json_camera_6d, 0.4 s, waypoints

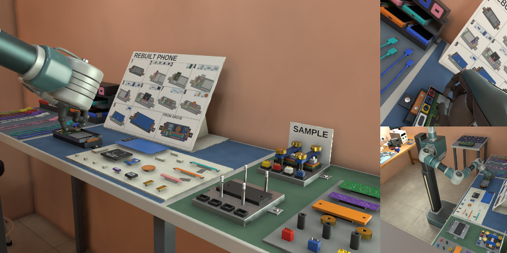R -368 13 1186, 4 94 34, 68 -28 67, 6, tips 18 32 107, 18 61 108, 7 45 63, -10 43 56, -22 42 51. Base. Camera 332, 1 -97 -25
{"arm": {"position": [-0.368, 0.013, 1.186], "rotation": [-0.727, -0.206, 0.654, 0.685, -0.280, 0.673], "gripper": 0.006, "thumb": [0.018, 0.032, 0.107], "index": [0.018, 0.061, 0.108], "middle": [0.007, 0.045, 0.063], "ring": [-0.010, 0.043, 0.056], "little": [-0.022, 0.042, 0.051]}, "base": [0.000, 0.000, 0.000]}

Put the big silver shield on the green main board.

{"arm": {"position": [-0.368, 0.013, 1.186], "rotation": [-0.727, -0.206, 0.655, 0.685, -0.278, 0.674], "gripper": 0.010, "thumb": [0.018, 0.029, 0.106], "index": [0.018, 0.064, 0.108], "middle": [0.007, 0.045, 0.063], "ring": [-0.011, 0.042, 0.056], "little": [-0.022, 0.042, 0.050]}, "base": [0.000, 0.000, 0.000]}
